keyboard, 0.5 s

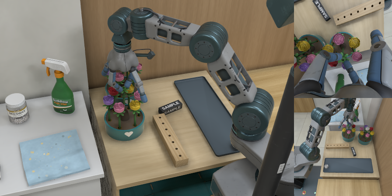R -69 853 1113, 0 100 0, -71 0 -70, 13, tips 0 -17 157, 107 0 151, 0 16 157, -106 0 151. Base. Camera 1059, 1 63 78, 100 -2 0

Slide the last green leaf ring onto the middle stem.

> f9 s1 x13
